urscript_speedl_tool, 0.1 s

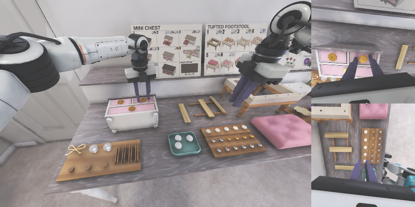R 321 275 317, 0 100 1, -1 1 -100, 17. L -66 352 433, 0 100 0, 93 0 36, 43. Base. Head 0 42. Camera 488, 0 67 74, 100 0 0

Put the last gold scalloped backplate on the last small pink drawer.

speedl(in_tool([0.000, 0.000, 0.000, 0.00, 0.00, 0.00]), a=5) # right
rq_move(220) # right
speedl(in_tool([-0.010, -0.031, -0.129, 0.00, 0.01, -0.26]), a=5) # left
rq_move(169) # left
set_base([0.000, 0.000, 0.00])
set_head([0.00, 0.00])
